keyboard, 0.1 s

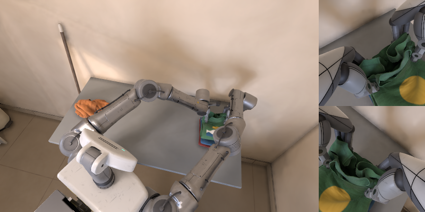R 424 1031 686, -21 89 -41, -6 41 91, 7, tips 17 39 135, 25 62 136, 6 61 136, -11 60 132. L 313 1033 700, 11 89 -45, -27 -41 -87, 8, tips 16 -38 135, 26 -63 136, 6 -62 136, -11 -60 131. Base. Camera 1104, 1 79 62, 100 -1 0

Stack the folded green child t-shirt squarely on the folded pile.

R> w2 i1 z2 index 0 1 0 middle 0 1 0 L> w2 i1 thumb -1 1 0 index -1 -2 -1 middle 0 -1 0 ring 0 -1 0
